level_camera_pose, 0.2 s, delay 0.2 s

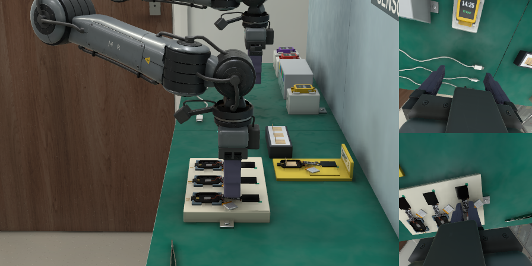R 52 474 992, -1 100 0, -3 0 -100, 16. L 135 412 1535, 0 100 0, -3 0 -100, 94. Base. Camera 521, 0 35 94, 100 1 0
R513618498499600500497500400016 L534603634500600500497500400094 B500500500

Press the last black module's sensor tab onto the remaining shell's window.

R504618498499600500497500400001
